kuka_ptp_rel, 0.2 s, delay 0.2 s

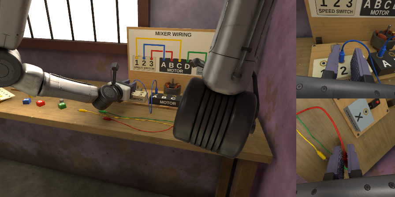R joints -27 -6 -5 123 6 -66 98, 309 -146 120, 49 22 -84, 87 -23 45, 10. L joints -22 21 -29 93 59 34 130, 346 202 88, 99 -9 -6, -9 -99 -10, 24. Torso joints 551. Base. Camera -390 -216 421, 82 37 -43, 42 -91 0

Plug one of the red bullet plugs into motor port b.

R: PTP_REL {A1 -0.12, A2 0.05, A3 -3.43, A4 -4.16, A5 10.40, A6 13.96, A7 -0.70}
R: GRIP(0.5)
L: PTP_REL {A1 -6.05, A2 1.29, A3 5.30, A4 7.66, A5 2.21, A6 -13.94, A7 -9.87}
SET_torso({t1 -1.0})
